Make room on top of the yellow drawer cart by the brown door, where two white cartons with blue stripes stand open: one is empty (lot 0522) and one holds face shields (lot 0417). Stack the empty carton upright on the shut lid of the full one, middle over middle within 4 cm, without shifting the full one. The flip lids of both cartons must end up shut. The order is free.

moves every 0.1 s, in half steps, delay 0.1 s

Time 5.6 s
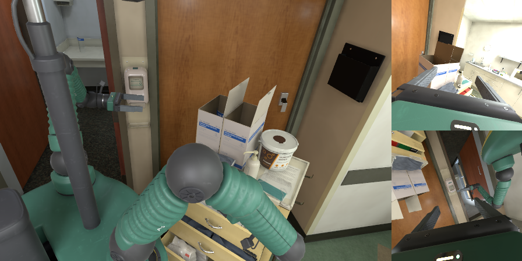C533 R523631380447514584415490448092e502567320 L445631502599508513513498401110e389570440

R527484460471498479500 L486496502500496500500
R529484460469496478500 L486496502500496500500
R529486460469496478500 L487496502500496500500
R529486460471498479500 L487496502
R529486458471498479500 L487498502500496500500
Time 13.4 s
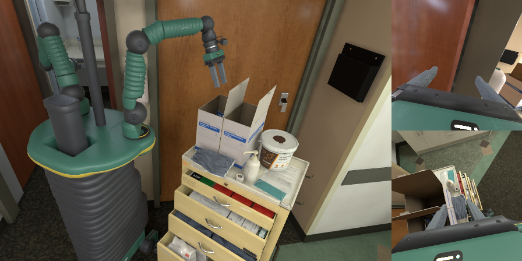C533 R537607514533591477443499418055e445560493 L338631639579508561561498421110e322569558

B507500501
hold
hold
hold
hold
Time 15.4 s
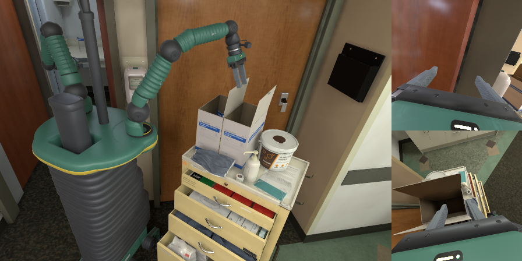C533 R566613527533592477446499416055e478570505 L339631642579508561561498421110e324569562

R499572528
R472554532502500500500
R453528537
R438506540
R430496543502498500500
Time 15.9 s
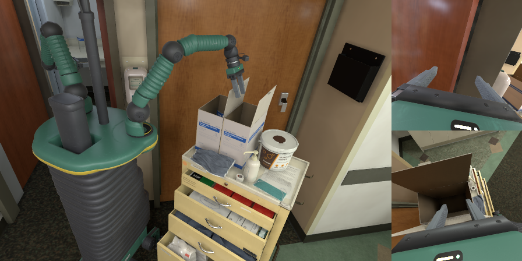C533 R564629537534592478446500416055e475569507 L339631642579508561562498421110e324569562

R428502542502498502500
R430512541501500504500e476488500
R435526538e482492499
R441538535504500503500
R448552530503500505500
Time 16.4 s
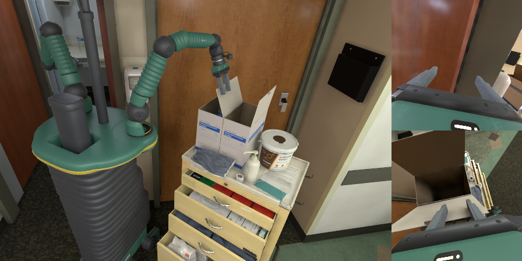C533 R547632547533592479446500416055e469566507 L339631642579508561562498421110e324569562

R455560525
R466566519501500504500
R475568514503500505500
R485562506
R494552501504500503500
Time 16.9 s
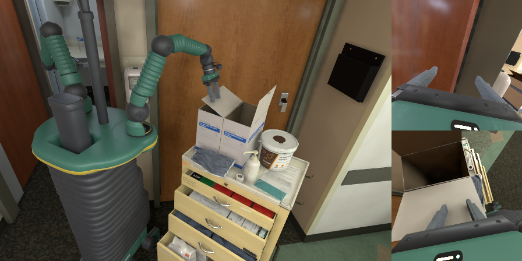C533 R536650555530593481446500416055e468566509 L339631642579508561561498421110e324569562

R498538498
R501522496
R504488490
R510458479
R524450457
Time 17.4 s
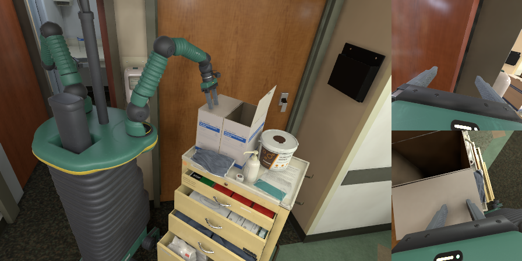C533 R536655554529594482446500416055e468566509 L339631642579508561561498421110e324569562

R535462437498500500500
R548478419498500498500
R556492408498500498500
R561500403498502498500
R563502407498502498500
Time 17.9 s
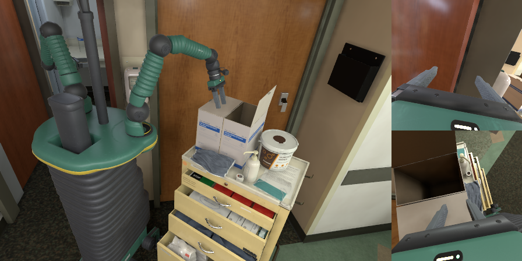C533 R547649536530593481446500416055e467564503 L339631642579508561561498421110e324569562

R565508418498500498500
R563512428498500498500e534512481
R554514444
R539512462
R521504481
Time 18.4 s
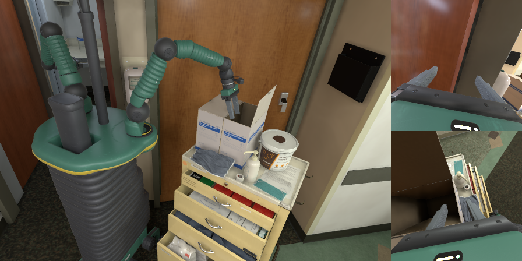C533 R563652517531593480446500416055e474567499 L339631642579508561561498421110e324569562

hold
hold
hold
hold
hold
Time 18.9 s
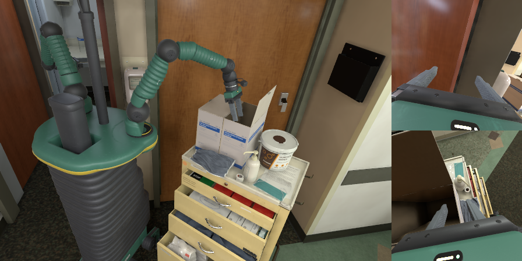C533 R564652516531593480446500416055e474567499 L339631642579508561561498421110e324569562

R498498500
hold
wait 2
R501518494
R505540493
R510556491
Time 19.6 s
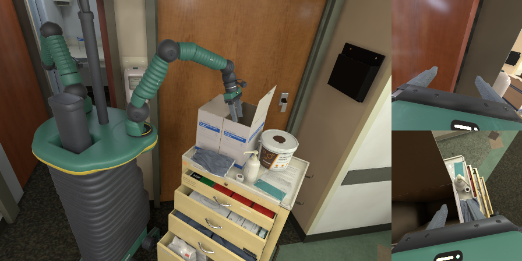C533 R565657516531593480446500416055e476568499 L339631642579508561561498421110e324569562

R510562491
R507566493
R507562493
R505552493
R503538494
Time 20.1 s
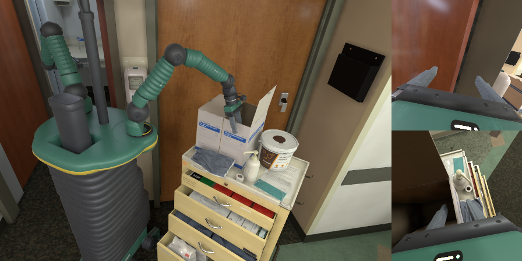C533 R567672514531593479445500416055e482572500 L339631642579508561561498421110e324569562

R501520496
hold
hold
hold
R498496498500500500460
R498498498500500500460
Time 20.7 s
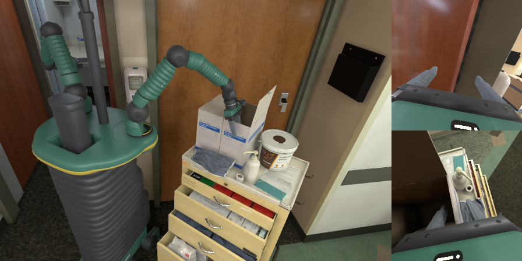C533 R567676514531593480446500416055e484573501 L339631642579508561561498421110e324569562

R498498498500500500460
R498498498500500500462
hold
hold
hold
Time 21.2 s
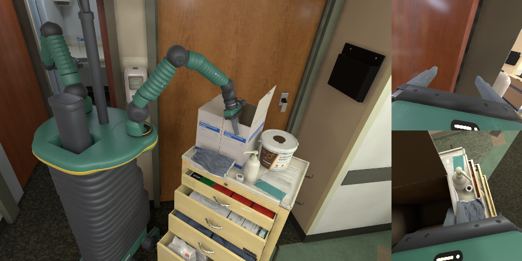C533 R567676514531593480446500416003e484573501 L339631642579508561561498421110e324569562

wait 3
R503472496500500500505
R505446495
R507420495e478484484
R505404495e472482483
R503392494e470482487
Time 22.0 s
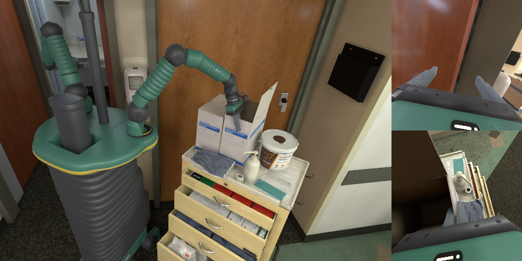C533 R568665513530593479446499416003e480571499 L339631642579508561561498421110e324569562

R501386496
R500386498
R502386498
R503386496
R501384496
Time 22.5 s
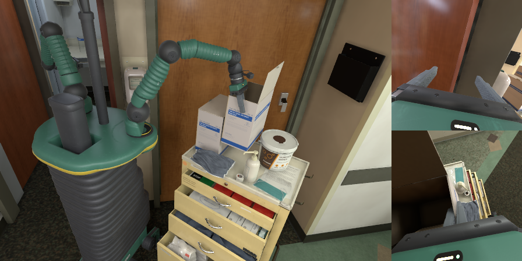C533 R569639513530593479446499416003e476568498 L339631642579508561561498421110e324569562

R497386493
R493388491
R490388488501500496500
R490394488
R491416490
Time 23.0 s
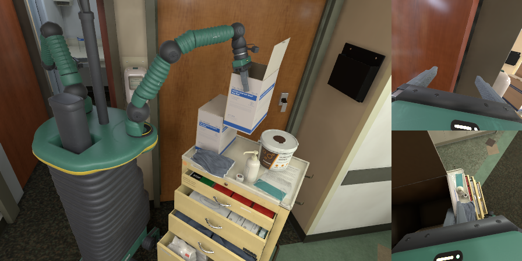C533 R567606511531593479447499415003e478569500 L339631642579508561561498421110e324569562

R495442491502500498500
R499468496
hold
hold
hold
